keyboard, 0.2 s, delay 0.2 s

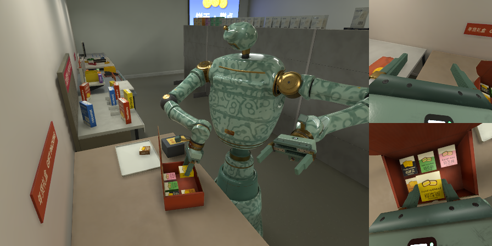R -1 630 860, -33 94 -6, -16 1 99, 54. L 270 387 551, -74 22 -64, -60 21 77, 110. Base. Camera 742, -1 42 91, 100 1 0

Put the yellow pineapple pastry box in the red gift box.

R> a1 f25 x2
